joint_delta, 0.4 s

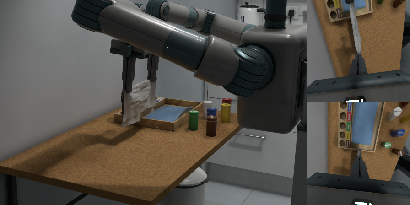R joints 96 35 -78 116 96 -101 -9, 536 -135 958, 9 0 -100, -100 -1 -9, 2. L joints 113 24 -100 111 105 -82 -4, 534 53 956, 8 1 -100, -100 -1 -8, 2. Torso joints 582. Base. Camera -316 1546 1365, 43 -86 -26, -89 -45 1

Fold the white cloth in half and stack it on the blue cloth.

R486607500434457500316498 L476352501318492502475501 B500500500
